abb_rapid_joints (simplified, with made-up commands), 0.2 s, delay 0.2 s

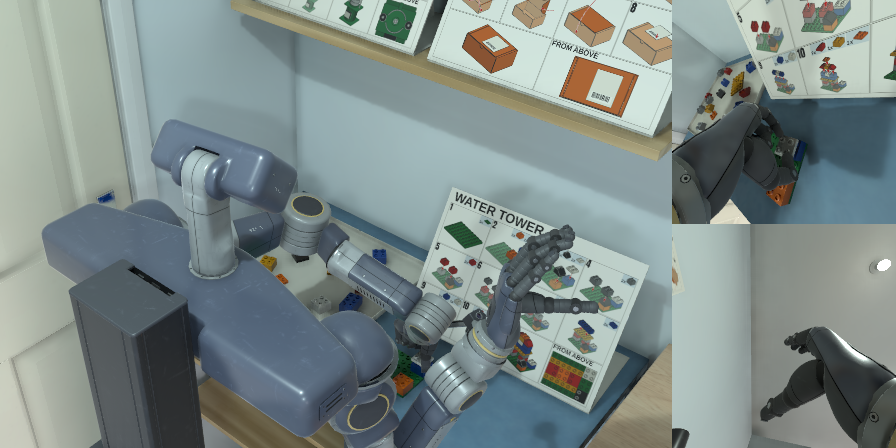R joints 23 19 24 144 33 -12 -50, 294 -416 529, 53 -74 41, -13 41 90, 96, tips 15 -12 123, 21 106 124, 4 106 125, -13 107 122, -28 104 102. L joints -17 82 -100 68 58 -103 130, 462 -85 38, 0 0 -100, -72 -69 0, 16, tips 18 -25 107, 18 -67 108, 6 -45 63, -10 -43 56, -22 -42 51. Torso joints 545. Base. Camera -584 -744 1229, 62 53 -58, 65 -76 1
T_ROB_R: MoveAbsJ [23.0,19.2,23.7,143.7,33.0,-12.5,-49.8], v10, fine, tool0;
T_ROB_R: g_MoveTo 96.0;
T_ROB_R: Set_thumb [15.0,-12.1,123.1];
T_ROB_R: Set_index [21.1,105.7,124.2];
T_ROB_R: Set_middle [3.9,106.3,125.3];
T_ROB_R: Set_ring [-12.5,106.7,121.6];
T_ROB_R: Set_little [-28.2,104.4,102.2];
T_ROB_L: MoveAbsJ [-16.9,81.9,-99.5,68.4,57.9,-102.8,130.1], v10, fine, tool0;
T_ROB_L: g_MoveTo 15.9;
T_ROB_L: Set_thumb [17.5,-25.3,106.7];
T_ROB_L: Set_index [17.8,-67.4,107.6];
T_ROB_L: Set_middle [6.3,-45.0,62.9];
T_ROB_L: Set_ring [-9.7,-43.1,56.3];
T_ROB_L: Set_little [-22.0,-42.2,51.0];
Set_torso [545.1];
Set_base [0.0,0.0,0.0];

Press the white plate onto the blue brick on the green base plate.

T_ROB_R: Set_thumb [14.9,-12.0,123.1];
T_ROB_R: Set_index [21.1,105.6,124.3];
T_ROB_R: Set_ring [-12.6,106.7,121.6];
T_ROB_L: MoveAbsJ [-17.1,81.3,-99.7,67.8,57.6,-102.5,130.4], v30, fine, tool0;
T_ROB_L: g_MoveTo 0.4;
T_ROB_L: Set_thumb [18.3,-35.3,102.8];
T_ROB_L: Set_index [19.2,-57.5,103.6];
T_ROB_L: Set_middle [6.2,-45.0,63.5];
T_ROB_L: Set_ring [-9.8,-42.4,56.9];
T_ROB_L: Set_little [-21.4,-41.4,51.5];
Set_base [0.0,-0.1,0.0];
